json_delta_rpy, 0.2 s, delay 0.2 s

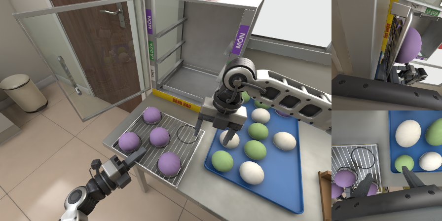R 377 -141 98, -11 10 -99, -33 -94 -6, 79. L 359 78 29, 69 -72 1, -1 0 100, 5. Base. Head 0 47. Camera 120 0 490, 68 0 -73, 0 -100 0

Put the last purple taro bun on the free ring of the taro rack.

{"right": {"position": {"x": 22.9, "y": -47.6, "z": 0.0}, "rotation": {"roll": -0.9, "pitch": -4.6, "yaw": 3.6}}, "left": {"grip": 0.00}}
